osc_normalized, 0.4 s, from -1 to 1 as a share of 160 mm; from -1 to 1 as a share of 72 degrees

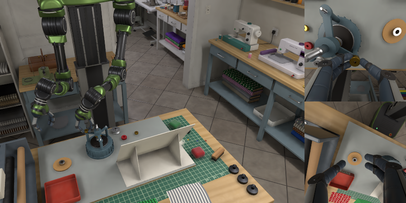R 451 -410 1085, -1 0 -100, -47 88 1, 45, tips 0 -32 145, 12 30 146, -12 30 146. L 476 -199 1002, 0 1 -100, -10 -99 -1, 16, tips 0 18 145, 12 -15 146, -12 -16 146. Base. Camera 1696 -335 1971, -76 35 -55, 42 91 0

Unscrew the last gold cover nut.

[0.000, 0.000, 0.000, 0.000, 0.000, 0.000, 0.28, 0.000, 0.000, 0.000, 0.000, 0.000, 0.000, 0.000, 0.000, 0.000, 0.006, 0.001, 0.006, 0.000, 0.000, 0.401, 0.97, 0.000, 0.043, 0.012, 0.000, -0.029, 0.006, 0.000, -0.029, 0.008, 0.000, 0.000, 0.000]
